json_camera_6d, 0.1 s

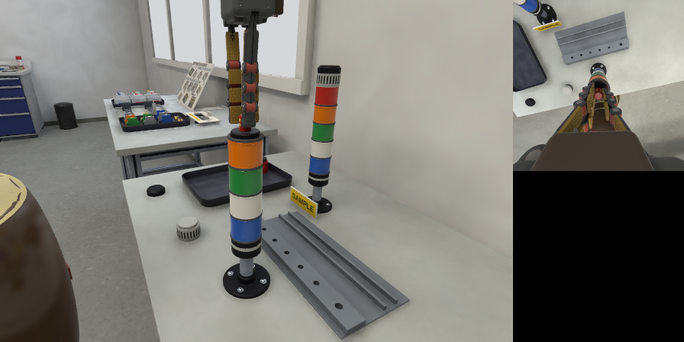R -15 -87 428, -1 92 39, 28 37 -88, 16. Camera 405, 1 -92 -39
{"arm": {"position": [-0.015, -0.087, 0.428], "rotation": [0.959, -0.099, 0.264, 0.282, 0.374, -0.884], "gripper": 0.016}}

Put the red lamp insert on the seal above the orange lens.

{"arm": {"position": [-0.016, -0.078, 0.432], "rotation": [0.959, -0.096, 0.266, 0.282, 0.373, -0.884], "gripper": 0.000}}
